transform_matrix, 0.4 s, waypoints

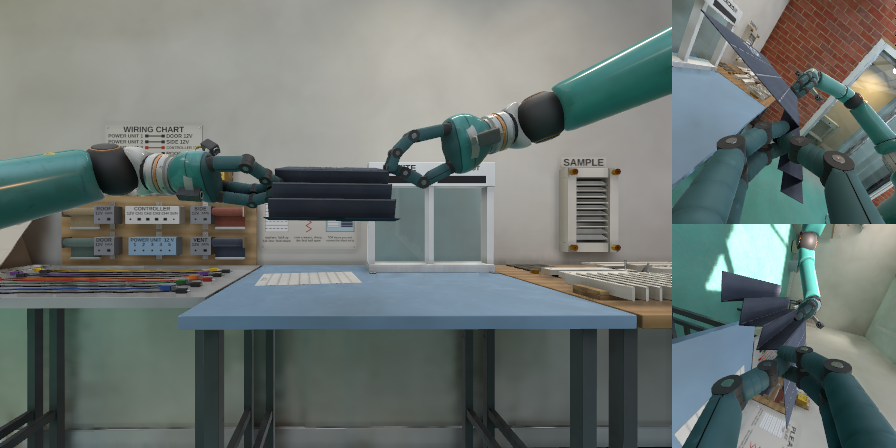R 600 -94 1074, 9 95 -30, -23 31 92, 0, tips 0 -2 142, 12 1 144, -12 1 145. L 587 95 1045, 11 -99 -7, -83 -13 54, 0, tips 0 1 143, 12 -2 145, -12 -1 144. Base. Head 0 0. Camera 186 0 981, 100 0 0, 0 -100 0
right matrix: -0.968 -0.233 0.088 0.600 0.011 0.313 0.950 -0.094 -0.249 0.921 -0.300 1.074; gripper: 0.000; thumb: 0.000 -0.002 0.142; index: 0.012 0.001 0.144; middle: -0.012 0.001 0.145
left matrix: 0.544 -0.831 0.113 0.587 0.006 -0.130 -0.991 0.095 0.839 0.541 -0.066 1.045; gripper: 0.000; thumb: 0.000 0.001 0.143; index: 0.012 -0.002 0.145; middle: -0.012 -0.001 0.144
base: 0.000 0.000 0.000
head: -0.002 0.001

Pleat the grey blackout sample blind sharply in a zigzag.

right matrix: -0.937 0.337 -0.095 0.602 0.008 0.293 0.956 -0.090 0.350 0.895 -0.277 1.054; thumb: 0.000 0.023 0.123; index: 0.012 -0.017 0.132; middle: -0.012 -0.021 0.131
left matrix: 0.559 -0.822 0.110 0.589 0.002 -0.131 -0.991 0.093 0.829 0.555 -0.072 1.039; thumb: 0.000 -0.024 0.126; index: 0.012 0.023 0.129; middle: -0.012 0.018 0.132
